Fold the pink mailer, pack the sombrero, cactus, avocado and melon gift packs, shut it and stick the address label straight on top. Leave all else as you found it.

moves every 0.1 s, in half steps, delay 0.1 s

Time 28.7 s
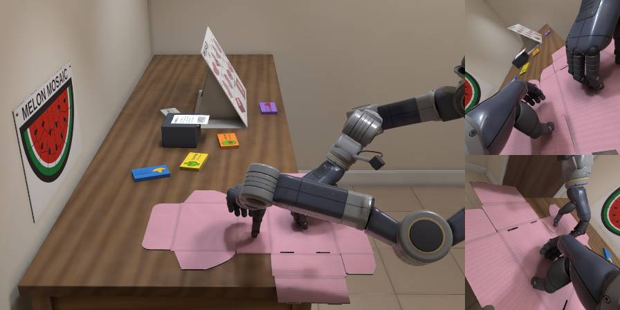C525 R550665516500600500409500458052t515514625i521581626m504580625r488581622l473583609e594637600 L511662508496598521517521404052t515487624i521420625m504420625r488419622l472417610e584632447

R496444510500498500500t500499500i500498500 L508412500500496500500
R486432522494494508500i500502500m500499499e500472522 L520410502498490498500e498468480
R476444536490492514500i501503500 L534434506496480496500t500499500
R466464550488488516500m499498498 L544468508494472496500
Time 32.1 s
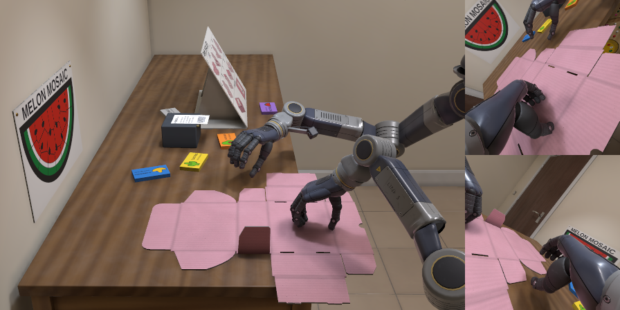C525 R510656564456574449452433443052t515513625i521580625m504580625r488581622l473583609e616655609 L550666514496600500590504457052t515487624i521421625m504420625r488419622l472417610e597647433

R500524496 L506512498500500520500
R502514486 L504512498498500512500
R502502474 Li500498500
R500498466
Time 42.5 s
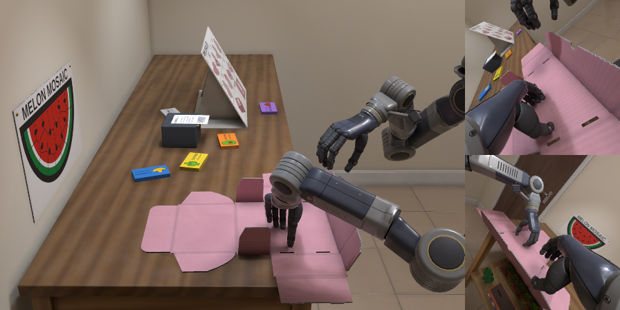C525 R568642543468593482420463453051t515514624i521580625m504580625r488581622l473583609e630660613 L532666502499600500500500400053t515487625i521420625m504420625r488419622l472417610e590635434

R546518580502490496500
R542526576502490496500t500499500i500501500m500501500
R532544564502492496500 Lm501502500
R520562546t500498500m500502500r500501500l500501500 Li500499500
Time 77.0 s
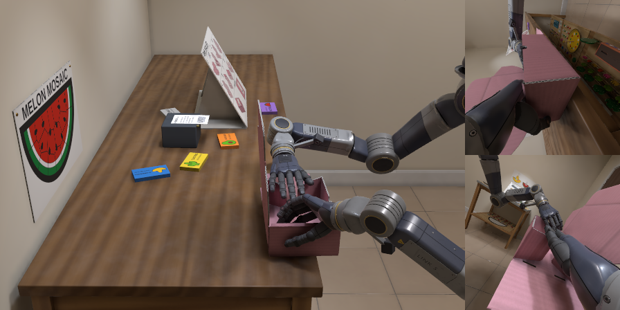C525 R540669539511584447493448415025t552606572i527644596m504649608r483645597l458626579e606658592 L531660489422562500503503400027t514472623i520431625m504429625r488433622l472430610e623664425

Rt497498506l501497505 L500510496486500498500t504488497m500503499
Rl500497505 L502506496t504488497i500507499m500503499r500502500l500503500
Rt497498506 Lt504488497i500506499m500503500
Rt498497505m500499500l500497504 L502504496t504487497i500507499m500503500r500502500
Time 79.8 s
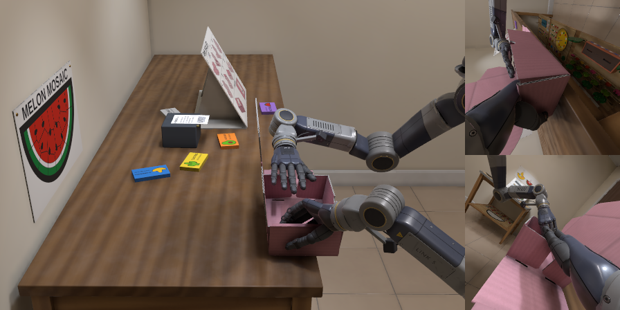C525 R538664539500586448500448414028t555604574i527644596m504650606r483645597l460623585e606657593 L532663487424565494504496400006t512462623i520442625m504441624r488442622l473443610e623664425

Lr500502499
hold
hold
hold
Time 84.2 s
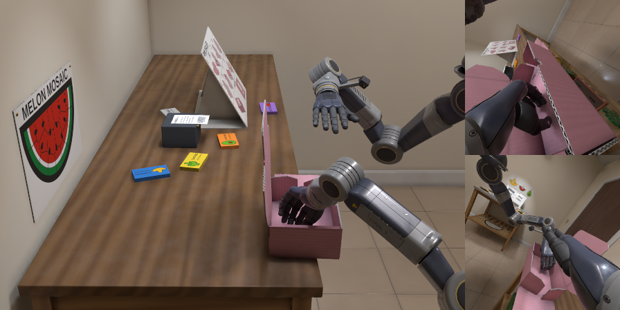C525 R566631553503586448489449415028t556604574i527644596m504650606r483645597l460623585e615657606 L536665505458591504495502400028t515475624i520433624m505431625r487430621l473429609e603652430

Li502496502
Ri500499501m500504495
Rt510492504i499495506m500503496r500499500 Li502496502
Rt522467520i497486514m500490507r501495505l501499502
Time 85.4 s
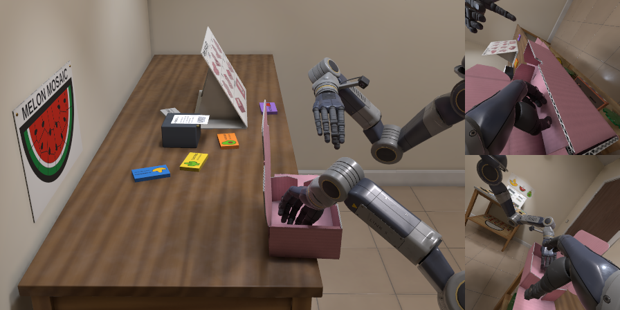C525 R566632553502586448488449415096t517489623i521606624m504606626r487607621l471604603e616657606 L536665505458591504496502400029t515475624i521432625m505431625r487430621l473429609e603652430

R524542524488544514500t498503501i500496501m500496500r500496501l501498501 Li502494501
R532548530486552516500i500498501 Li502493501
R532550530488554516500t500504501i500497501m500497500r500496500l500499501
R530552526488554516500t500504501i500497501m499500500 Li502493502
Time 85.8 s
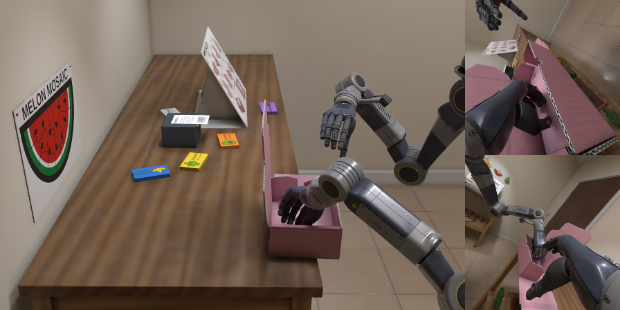C525 R571642559472579445465438429095t515492624i521602625m504602626r487602622l473600605e638675593 L536665505458591504496502400029t515475624i521432625m505431625r487430621l473429609e603652430

R530550524488552516500t500511502i500493501m500499500r500496500l500499501
R530550524488552516500t500502500i500498500 Li502493502
R528550524488552516500t500510502i500496501m500496500r500496500l500497502 L502520500
R528552522488552516500t500498499i500499499m500496500
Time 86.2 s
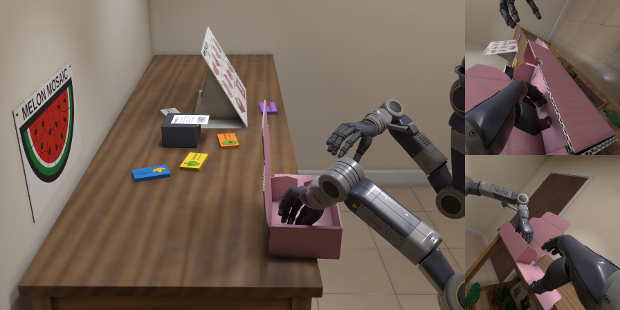C525 R576652565442568456450427454085t515499626i521597626m504601625r488598622l473598606e659681558 L536665505458591504496502400029t515475624i521432625m505431625r487430621l473429609e603652430

R528554522486552516500t500499499m500496500r500496500l500498501
R524562524486552516500m500495500e530428338
R520572522488550514500t500500499i500498500l500498501e510422366 Li502492501
R506584516492536510500t500502500i500498500m500499500e498444418
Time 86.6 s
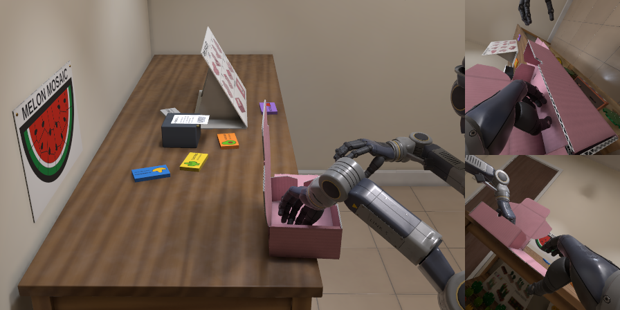C525 R580665571420556477447417483081t515499625i521595625m504595625r488594622l473596607e667666523 L536665504458591504496502400029t515475624i521432625m505431625r487430621l473429609e603652430

R490590510496522506500t500514501i500492501m500497500e492476468 Li502492502
R472584508498510502500t500502500i500499500m500499500e490504502
R456570506t500511500i500495500m500496500
R444538504500500500500t499494499i500503499m500501500
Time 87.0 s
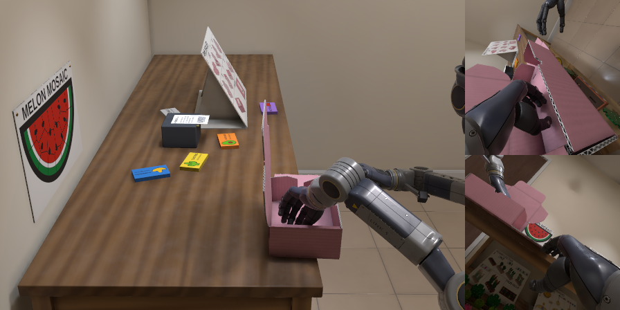C525 R575683573417553484448415490070t515506625i521590626m504593625r488594622l472595607e664666522 L536665504458591504496502400029t515475624i521432626m505431625r487430621l473429609e603652430

R442510504m500501500
R462498504
R486496502i500502500
hold
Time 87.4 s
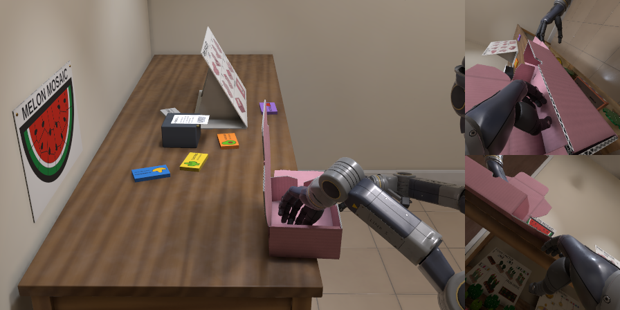C525 R566685574416553484448415491077t514501625i521593625m504593626r488594622l472595607e664669526 L536665504458591504496502400029t515475624i521432626m505431625r487430621l473429609e603652430

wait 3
R500500502
R500500504 Li503491501
hold
hold
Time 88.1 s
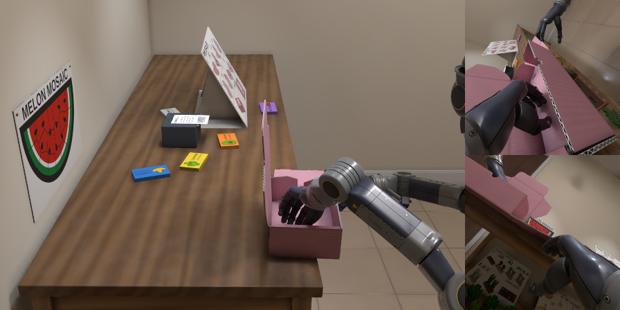C525 R566684574416553484448415491077t514501625i521593625m504593626r488594622l472595607e664669526 L536665504458591504496502400029t515475624i521431625m505431625r487430621l473429609e603652430

Rm499500499
hold
R500486502500496500500t501502500i500498500r500498500l500499500
R496458506500490500500t501508500i500495500m500498500
R492438506500480502500t501517500i500491500m501496500r500496500l500498501
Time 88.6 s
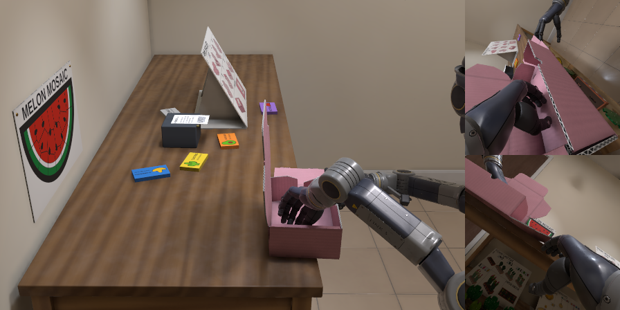C525 R566680574417553482449415489073t515503625i521591625m503592625r488593622l472593607e664670529 L536665504458591504496502400029t515475624i521431625m505431625r487430621l473429609e603652430

R490432500500470504500t501528498i500485500m501491500
R484434496502466506500t501520498m500492500r500496500l500496502 Li502492502
R478438490502466506500t499489500i500503500m500499501
R476440484504468508500t499483501i500506500m500500501r500496500l500495501
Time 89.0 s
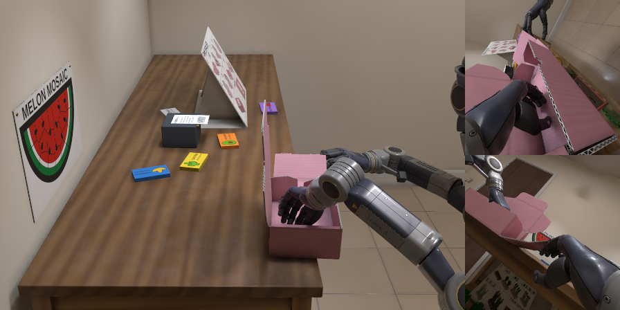C525 R563665573422550463456413476042t516524624i521579625m504583625r488589622l472590609e662678546 L536665504458591504496502400029t515475624i521431625m505431625r487430621l473429609e603652430

R472442476506468508500
R468446472506472510500t500497500i500501500m500498500r500496500l499500500
R462454466506474512500i500499500r500497500l500499500
R458460460504476512500t500502500r500496500l500496500
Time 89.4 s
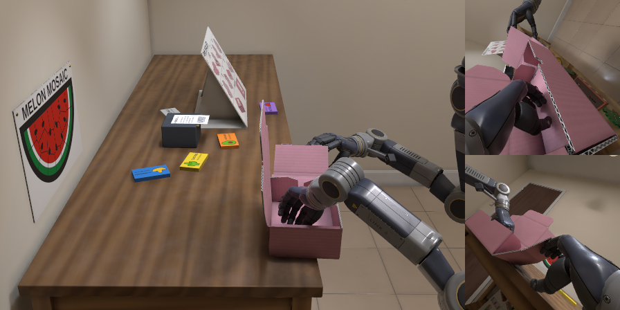C525 R556654566428547448470412463058t515510625i521583626m504583626r488584622l472588609e657681567 L536665505458591504496502400029t515475624i521432625m505431625r487430621l473429609e603652430

R458466458504476512500t501511499i500495499m500497499l501496500
R456472454502478512500t501520497i500491499m500495499r500497500l500497500
R456480452500482514500t502529494i500486498m500491498e462488560
R458488450500486514500t499494501i500503501m500499501r500498500l500498500
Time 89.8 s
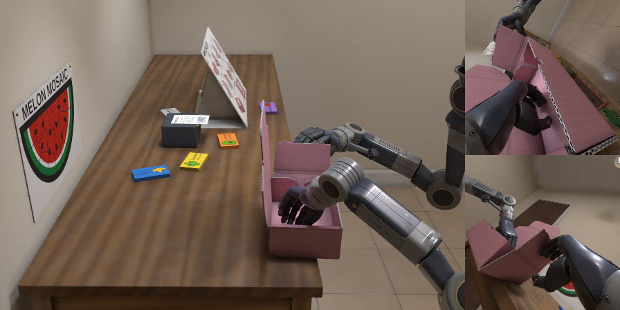C525 R546647556434541437485411457031t516529622i521572624m504578624r488581622l472583609e648679583 L536665505458591504496502400029t515475624i521432625m505431625r487430621l473429609e603652430

R464494454500490512500i500509502m500501501
R472498458500492510500i501513502
R480504462500494508500i501508500
R484508466504498506500t500499500i501503500m500499500r500498500l500499500 Li502490502
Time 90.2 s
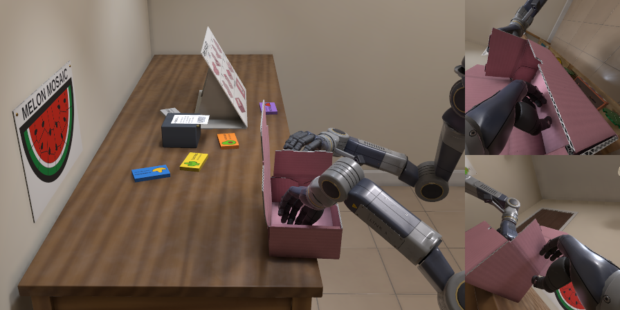C525 R540646546436537432494410457050t515515625i521580626m504579625r488580622l472581609e642678587 L536665505458591504496502400029t515475624i521432625m505431625r487430621l473429609e603652430

R486510472510502506500 Li502490503
R488510478518504506500t500504500i500496500m500496500r500496500l500496500
R490510484526508504500
R492510490528510504500t500505500m500495500r500495500l500496500
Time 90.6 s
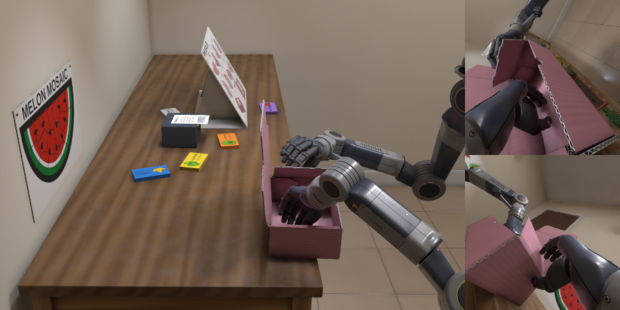C525 R537648542433542439497416446046t515517625i521581626m504576625r488576622l472578609e640677588 L536665504458591504496502400029t515475624i521432626m505431625r487430621l473429609e603652430

R494512496524512506500t500504500i500495500l500497500
R494512496522512506500t500499500i500489500m500495500r500495500l500496500 Li503489501
R494512498522510506500t501511498i500493499m500497499r500498500
R496510500520508506500t501507498i500497499m500499499
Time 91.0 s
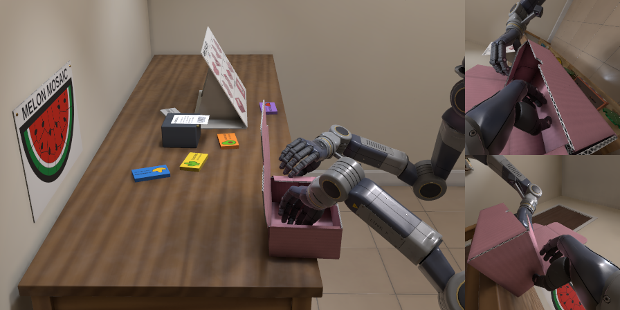C525 R536651541426548453496427432038t515521624i521577626m504571625r488571622l472574609e641677588 L536665504458591504496502400029t515475624i521431626m505431625r487430621l473429609e603652430

Rt501509499i500496499m500498500r500497500l500497500 Li503490501
R500504500t500503499i500494499
Rt500502500
Rt500502500l500498500
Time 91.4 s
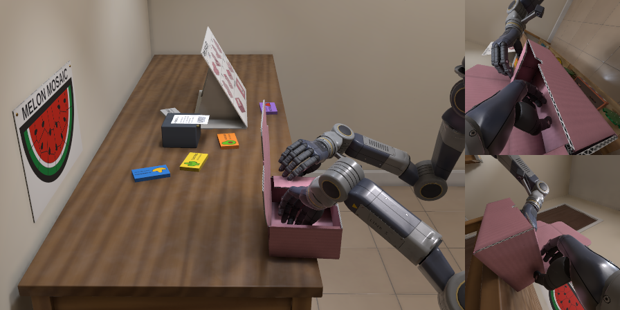C525 R536651541424549457495430429032t515526623i521578625m504569625r488569622l472571609e641677587 L536665504458591504496502400029t515475624i521431625m505431625r487430621l473429609e603652430

hold
R500504498506502500500t501503500i500493500r500499500
R498508496520504502500m500499500e494494516
R498510494532504502500
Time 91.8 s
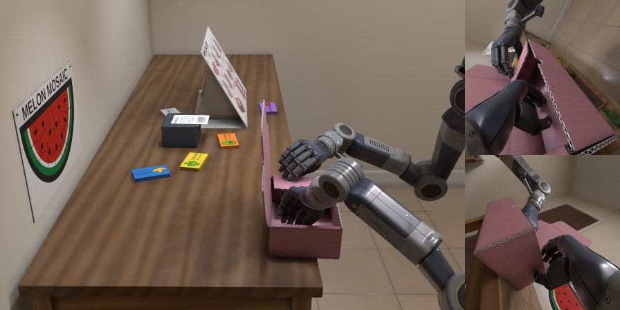C525 R536652541423551461495435425030t514527624i521576625m504568625r488568622l472570609e641677589 L536665504458591504496502400029t515475624i521431625m505431625r487430621l473429609e603652430

R498512492536504502500t501503499i500494499m500498499r500499500l500499500
R498514492538502500500i500494499r500498500l500498500
R498516492538500500500t502503500
R498520490538500500500
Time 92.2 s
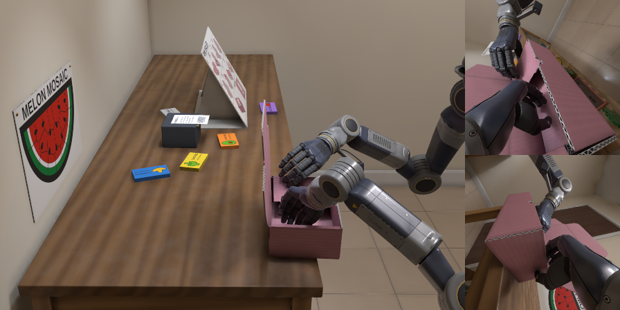C525 R535654540422559478494458410026t514528623i520572625m504567624r488566622l472568609e636674594 L536665504458591504496502400029t515475624i521431625m505431625r487430621l473429609e603652430

R498524490538502498500t502504500m500499500
R500524490538502498500t502506499i501496500
R500524492538500498500t503508498i500495500m500498500
R500524496536500498500t503509498m500497500r500499500l501499500
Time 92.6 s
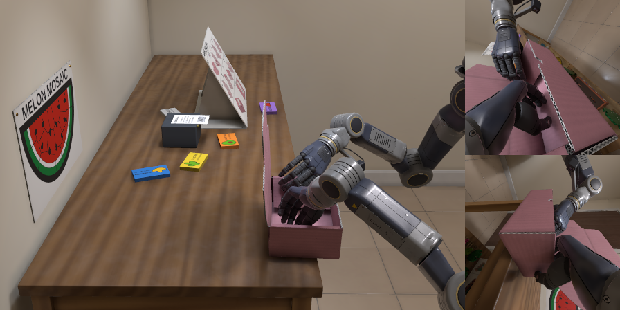C525 R535658540422562496492485401025t513528624i521571625m504566624r488566622l472568609e630671597 L536665504458591504496502400029t515475624i521431625m505431625r487430621l473429609e603652430

R500520498532500498500t504511497i500495499
R500514500524498498500t504511497i500495499m500496499r500498500l500498500
R500508502516498498500t504512497i500495499m500496499
R502508504510500498500
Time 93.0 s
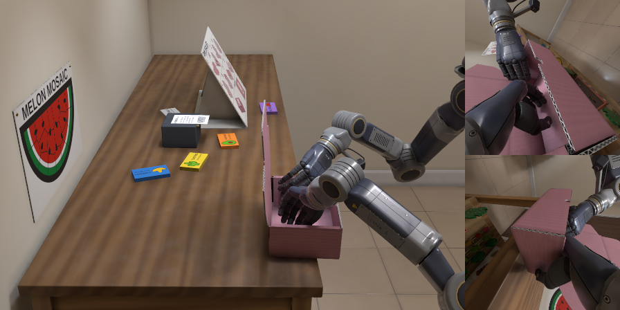C525 R535660541422562508493503400020t514532623i520568625m504564624r488564622l472566610e626668599 L536665504458591504496502400029t515475624i521431625m505431625r487430621l473429609e603652430

R502506504t503512497i500494499m500496499 Li502490501
R502506506t503513497i501492499m500495499l500499500
R502506508t503514496i501491498m500494498r500499500
R502506508t503514496i500490498m500493498 Li502491502
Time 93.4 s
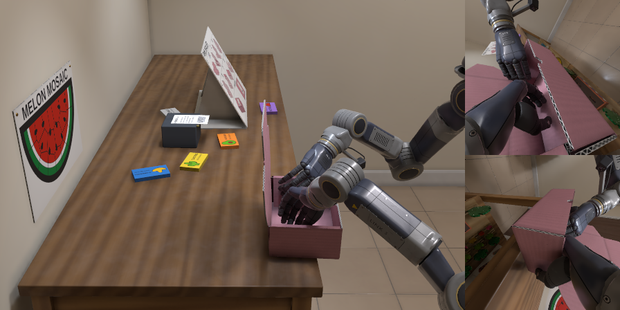C525 R535660541422562509493505400019t514533623i520569625m504565625r488563622l472565610e626668599 L536665504458591504496502400030t515475624i521430625m505431625r487430621l473429609e603652430

R502504510t503514495i500488497m501492497
Rt503515495
R500502508t503516495i500488497m501491497
R500498506t503517494i500487497 Li502493502
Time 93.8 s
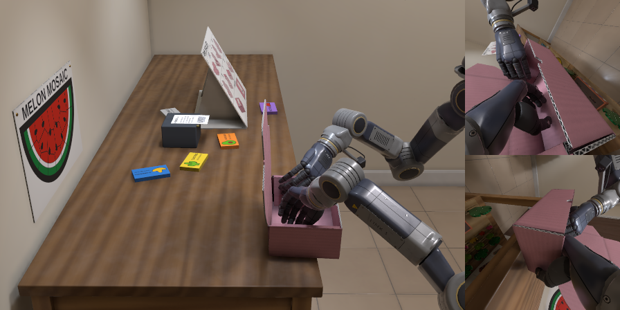C525 R535660542422562509493505400017t515534623i520569625m504565625r488563622l472565610e626668599 L536665504458591504496502400030t515475624i521429625m505431625r487430621l473429609e603652430

R500496506m500490496
R500496504t503518493i500486496
Rt503521492i500484495m500488495r500498500l500498500
Li502494501
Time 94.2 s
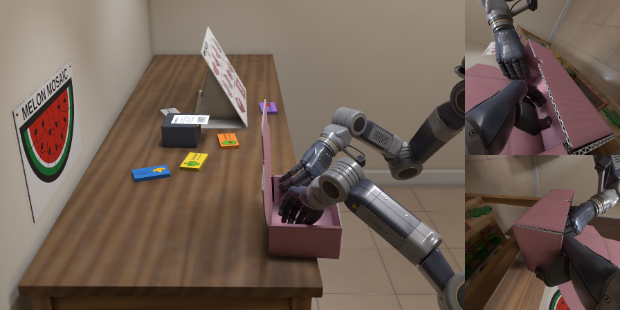C525 R535660542423563509493505400016t516535623i521568625m504564625r488562622l472564610e625667600 L536665505459591504495502400030t515475624i521430626m505431625r487430621l473429609e603652430

Rt502523490i500483495m500488495
hold
Rt502525489i499482495m501487495
Li502495501
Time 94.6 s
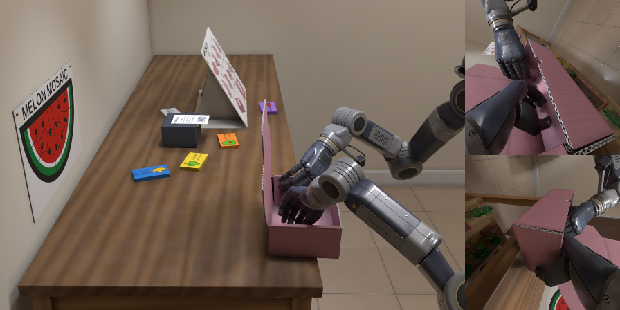C525 R535660542423563509493505400013t516536623i521566625m504562624r488561622l472563609e625667600 L536665505459591504495502400030t515475624i521430625m505431625r487430621l473429609e603652430

Rt502525489m501488495r500499500l501499500
Rt501522491i500488496r500498500l501498500 Li502495502
Rt502523490m500490496
R504502496m500490496
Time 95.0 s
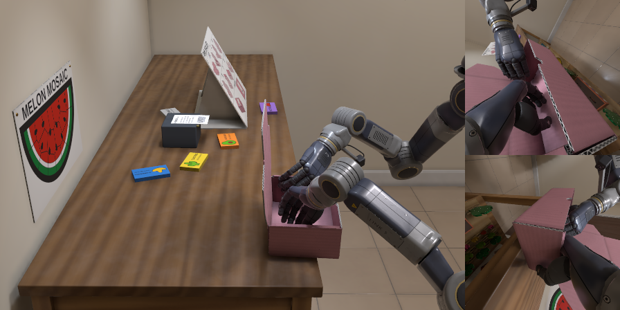C525 R535660543423563510492505400004t516539622i521559623m505558623r488559622l473561609e625667600 L536665505459591504495502400029t515475624i521431626m505431625r487430621l473429609e603652430

R504508496t501523489i500491497m500489495r500498500l500498500
R502512496t501524489 Li503494501
R502516496t502524489m500488495
Rr500495498
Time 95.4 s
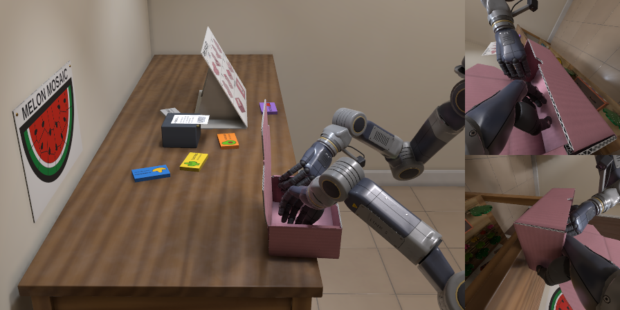C525 R535660543422562509492505400004t514539622i521558623m504558624r488558622l473559609e626668599 L536665505458591504496502400029t515475624i521431626m505431625r487430621l473429609e603652430

R500512498
R500510498
R500508498 Li502495501
R500506498
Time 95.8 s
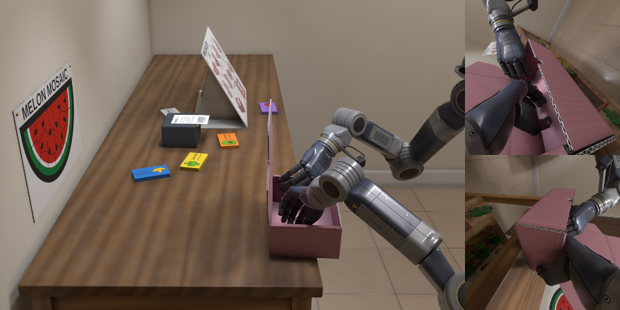C525 R535660543423563509492505400004t514539622i521558623m503557624r487557621l473559609e626668600 L536665505458591504496502400030t515475624i521430626m505431625r487430621l473429609e603652430

R500504498
R500502498 Li502496501
R500500498
hold
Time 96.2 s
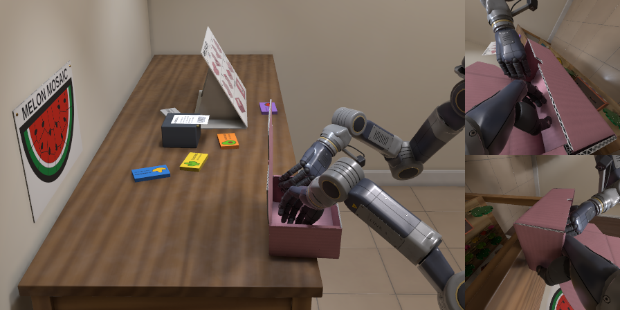C525 R535660543423563509492505400004t514539622i521558623m503557624r487557621l473559609e625667600 L536665505458591504496502400029t515475624i521431625m505431625r487430621l473429609e603652430

R502498498e500496506
hold
R500498498
Ri499492498m502488494r501496498
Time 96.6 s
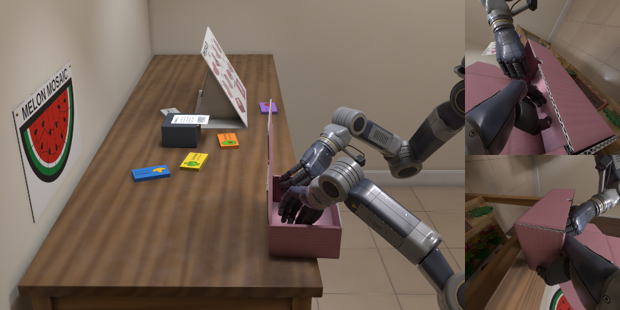C525 R535660543423563509493506400004t515539622i521558624m504557624r488557621l473559609e625667601 L536665505458591504495502400029t515475624i521431625m505431625r487430621l473429609e603652430

Li502496502
Rt503523490i499493498
R502504498t502518493i500496499m500490495r500497499
R502510498t501515495i500498499m500491495r500498499
R500516498t501513496i500500499
R500522498t501511497m501492496 Li502496501
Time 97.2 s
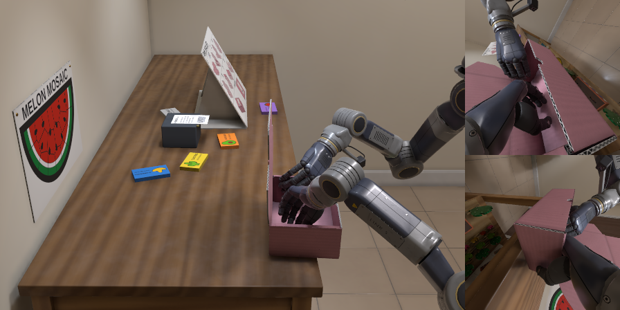C525 R535660543422562509492505400005t514538623i521559624m504557624r488557621l473559609e626667600 L536665505458591504496502400029t515475624i521431626m505431625r487430621l473429609e603652430

R500528498t502511496i500501500
R500532498t503513496i500498500m500498500r500499500
R498536500t504512496
R498540500 Li502497500
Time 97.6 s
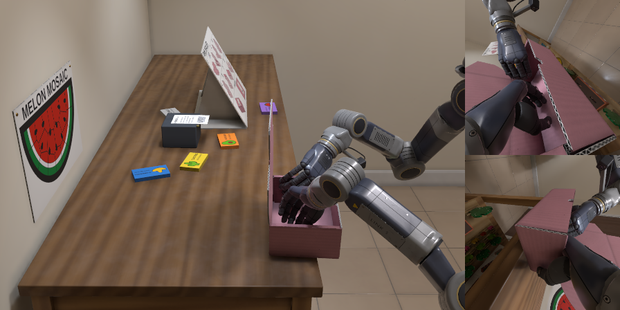C525 R536662542423564509491504400006t511537623i521558624m504557624r488557621l473559609e627668600 L536665505458591504496502400030t515475624i521430626m505431625r487430621l473429609e603652430

R498540500i500499499
Rt505511496m500498499
Li502498501
R494536500
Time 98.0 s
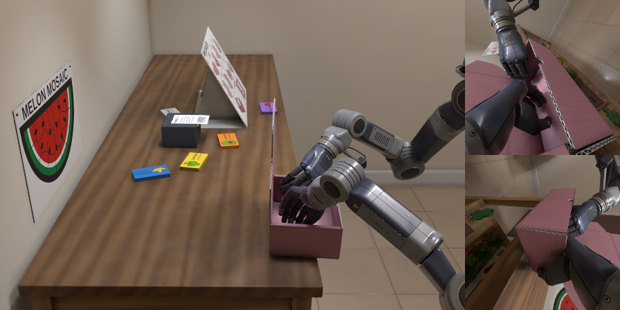C525 R536662542425565509491504400006t511537623i521558623m504557624r488557621l473559609e626668600 L536665505458591504496502400030t515475624i521430625m505431625r487430621l473429609e603652430

Rt505513496
R496526500502498506500t506523491i500494498m500495498r500498499 Li503498501
R496518500t507529486i500490496m500493497r500497499 L500518498i503499501
R498508500500498506500 L500498496494504498500
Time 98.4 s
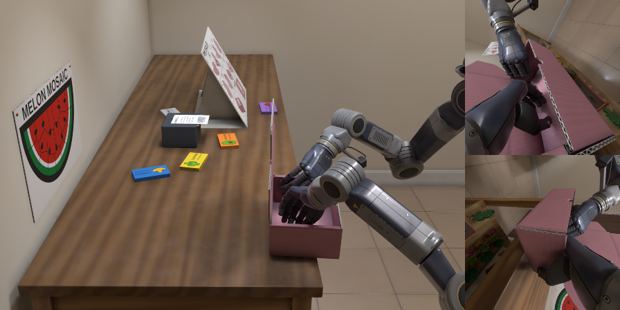C525 R536662542426567510491504401004t511538623i521557623m504557624r487557621l473559609e625667600 L536665505458591504496502400030t515475624i521430625m505431625r487430621l473429609e603652430

R502498500500498506500t507529486i499490497m501492497l500498500 L504470492494506498500
R502496500500500506500r501496499 L504436492496506500500
Ri499489496 L504412496i498502499
L504410492500502506500
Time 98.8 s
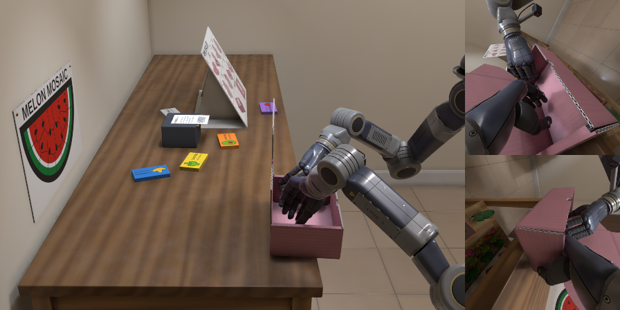C525 R536662542426566510491504400004t512539623i520558624m504557625r488557622l473558609e625667600 L536653503459591503492500400030t515475624i523430626m505431625r487430621l473429609e598645430

Rm500491496 L500420484500502512500
R502498500 L496450472498502522500e504482476
L492480462498500530500
L490498456500500534500
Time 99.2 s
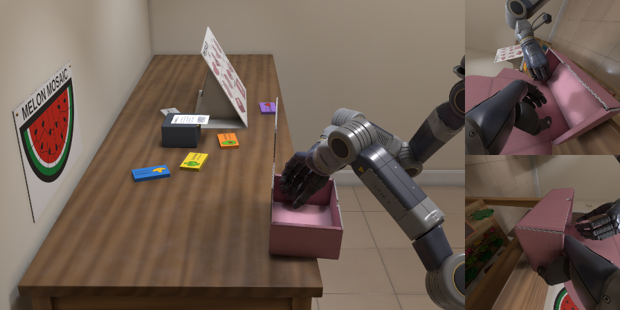C525 R536662542425566510491504400004t512538623i520558624m504557625r488557622l473557609e626667600 L535641498445584503491498400029t515475624i521431625m505431625r487430621l473429609e598642425

L490504456500502536500r500501500
L492512456500502536500
L492524458498500534500t500499500i500501500m499501500l500501500
L494544472498500522500t500497500i500502500r500501500
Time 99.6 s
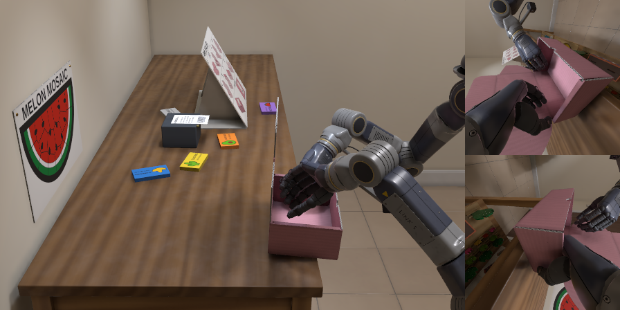C525 R536662542425565510491504400004t512538623i520558624m504557625r488557622l473557609e626667600 L531643488425566503491495400029t515475624i521431625m504432625r487431621l473429609e610653421

L498562488500500510500t500499500i500501500l500502500
L502566498t500497500i500501500m500501500r500503500l500503500
L502558502t501487497i499507499m501504499r500505500l500505500
L502544500t500496500i500504500m500505500
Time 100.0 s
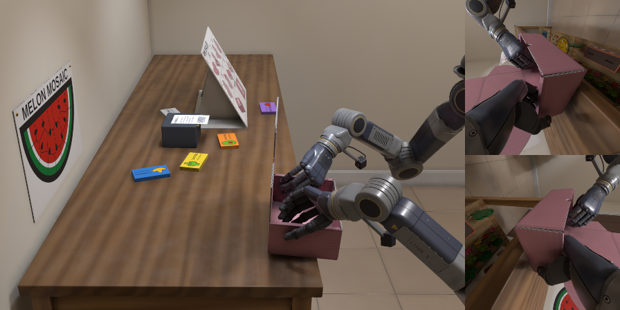C525 R536662542425565510491504400004t512538623i520558624m504557625r488557622l473557609e626667600 L531657486422563504492495400022t516470624i521434625m504433625r487434621l473432609e620662424

L502534500t499498500i500504500r500504500l500505500
L502526502t499506502i500503501m500504501r500504500l500504500
L502520500t500499500i500501500m500501500r500505500l500505500
L502522498t501488497i500506498m500503499r500505500l500504500e510504498
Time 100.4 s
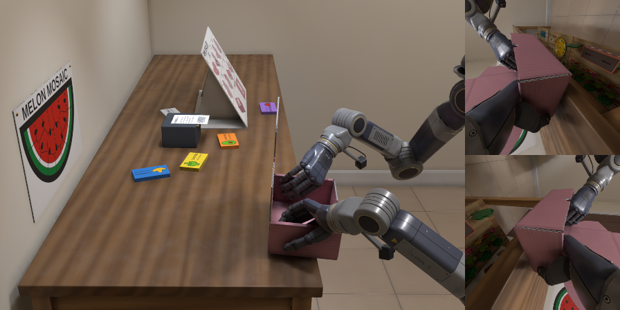C525 R536661542425565510491504400004t512538623i520558624m504557625r488557621l473557609e626667600 L531662487422563504492495400016t515470624i521439626m504438626r487439621l473438609e622664425

L498524498t500496500i500504500m500505500
L496524498t500499500i500501500m500501500r500503500l500502500
Lt502488496i500504499m500502499
Lt504475490i499511495m500504497l500501500
